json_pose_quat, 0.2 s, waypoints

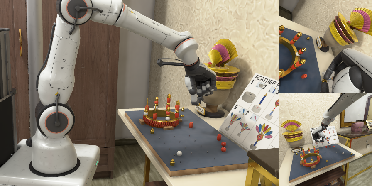R 573 296 139, 23 -10 -97, 42 91 0, 0, tips 24 50 155, 26 81 157, 9 62 96, -14 59 85, -31 58 77. Camera 378 -963 527, -4 96 -27, 100 6 6
{"arm": {"position": [0.573, 0.296, 0.139], "rotation": [0.123, 0.212, 0.969, -0.025], "gripper": 0.000, "thumb": [0.024, 0.050, 0.155], "index": [0.026, 0.081, 0.157], "middle": [0.009, 0.062, 0.096], "ring": [-0.014, 0.059, 0.085], "little": [-0.031, 0.058, 0.077]}}

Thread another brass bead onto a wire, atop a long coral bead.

{"arm": {"position": [0.519, 0.300, 0.143], "rotation": [0.119, 0.200, 0.972, -0.028], "thumb": [0.025, 0.054, 0.153], "index": [0.026, 0.078, 0.156], "middle": [0.009, 0.063, 0.094], "little": [-0.030, 0.058, 0.076]}}
